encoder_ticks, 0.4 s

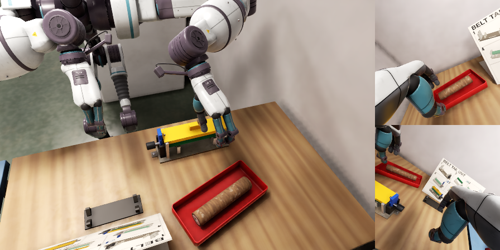R joints 131 28 -77 118 64 -99 83, 665 58 203, 1 0 -100, 100 6 1, 38, tips 22 18 153, 21 98 155, 8 55 92. L joints -27 115 71 114 55 -75 74, 791 371 198, 20 9 -98, -91 -35 -22, 57, tips 21 -19 153, 30 -96 155, 6 -97 155. Torso joints 290. Base. Camera 1180 175 717, -63 19 -75, 25 97 3
3544,2362,1175,3396,2781,925,2987,38,22,18,153,21,98,155,8,55,92,1743,3354,2857,3348,2678,1198,2894,57,21,-19,153,30,-96,155,6,-97,155,290,0,0,2048

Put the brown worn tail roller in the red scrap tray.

done
